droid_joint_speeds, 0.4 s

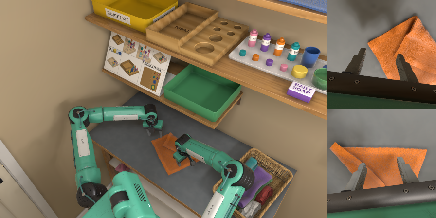R joints 121 3 -120 94 -65 57 4, 558 88 68, 15 8 -99, -96 27 -12, 62. L joints 119 54 -120 102 -77 76 -112, 600 327 81, 9 -3 -100, 42 -90 6, 61. Torso joints 490. Base. Camera -167 -389 1362, 54 45 -71, 61 -79 -4

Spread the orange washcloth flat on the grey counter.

[0.00, -0.08, 0.03, 0.05, 0.08, 0.00, 0.26, 0.44, -0.05, -0.01, -0.02, -0.09, 0.09, 0.05, 0.53, 0.44, 0.000, 0.000, 0.000, 0.000]
